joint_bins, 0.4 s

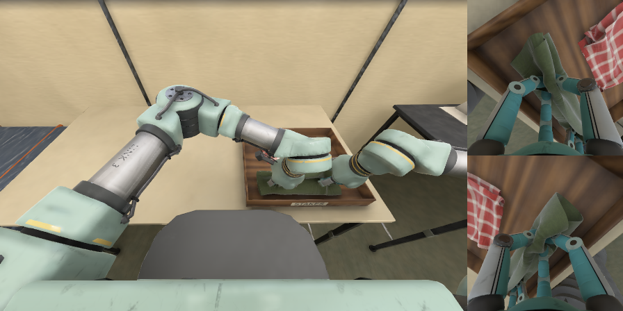R joints 96 75 -104 141 -140 92 42, 380 -323 67, 31 0 -95, -95 0 -31, 8, tips 0 -18 145, 4 1 144, -13 4 144. L joints 92 -12 -97 103 -142 109 81, 378 -153 64, 31 0 -95, 95 0 31, 7, tips 0 18 145, 4 -1 145, -12 -4 145. Torso joints 277. Base. Head 0 50. Camera 101 -3 528, 64 0 -77, 0 -100 0

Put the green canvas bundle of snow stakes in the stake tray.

128 128 128 127 131 128 126 16 128 117 131 140 135 133 118 134 132 128 128 129 128 130 128 127 17 128 136 130 138 122 132 120 123 131 128 128 128 128 128 128
